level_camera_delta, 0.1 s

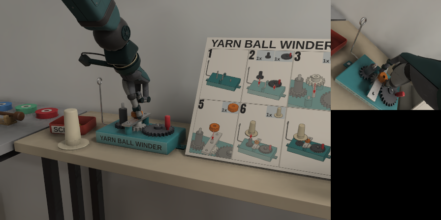R -77 241 841, 0 100 0, 44 0 90, 3, tips 0 35 124, 29 61 125, 7 45 70. Base. Camera 1062, 0 27 96, 100 2 0

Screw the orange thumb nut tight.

R500500500500500500497t511506499i495492497m500500499
